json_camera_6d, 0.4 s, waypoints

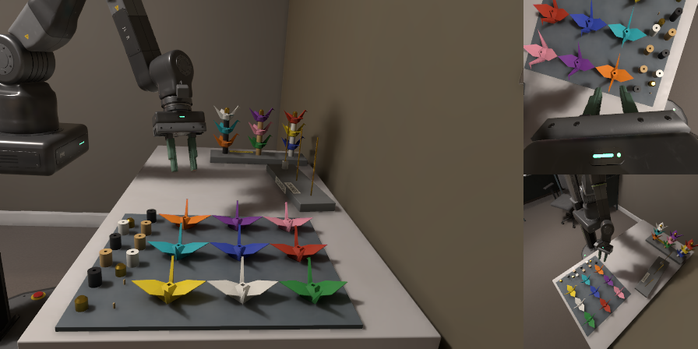R -174 -19 829, 13 99 -8, -89 8 -44, 33. Base. Camera 381, 7 -95 -31
{"arm": {"position": [-0.174, -0.019, 0.829], "rotation": [0.433, -0.128, -0.892, -0.892, 0.081, -0.445], "gripper": 0.033}, "base": [0.000, 0.000, 0.000]}

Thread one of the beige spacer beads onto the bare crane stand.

{"arm": {"position": [-0.237, 0.045, 0.754], "rotation": [0.238, -0.116, -0.964, -0.970, 0.010, -0.241], "gripper": 0.033}, "base": [0.000, 0.000, 0.000]}
